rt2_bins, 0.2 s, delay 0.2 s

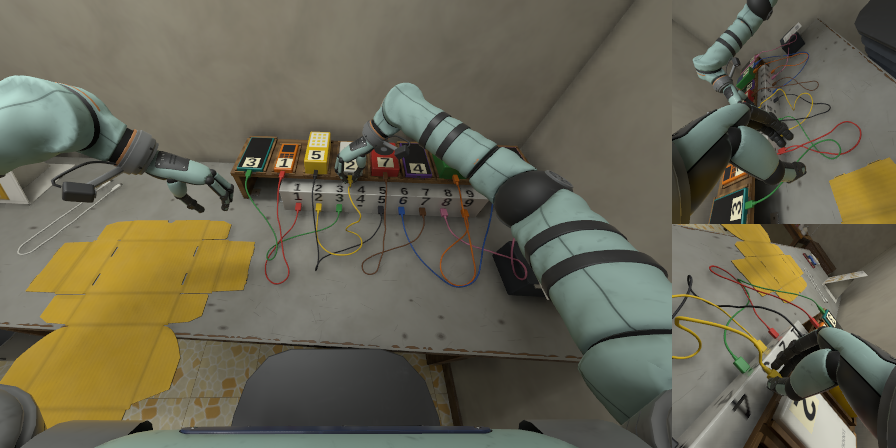R 572 -37 128, 0 0 -100, -4 100 0, 8, tips 12 29 104, 20 50 105, 5 50 105. L 398 232 218, 0 0 -100, -26 97 0, 30, tips 12 -18 104, 20 -60 105, 5 -61 105. Base. Head 0 48. Camera 123 1 536, 59 0 -81, 0 -100 0

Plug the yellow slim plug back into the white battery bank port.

0 131 128 128 128 128 128 255 128 128 128 128 128 128 128 128 128 128 128 128 128 128 128 160 128 128 128 128 128 128 128 128 128 128 128 128 128 128
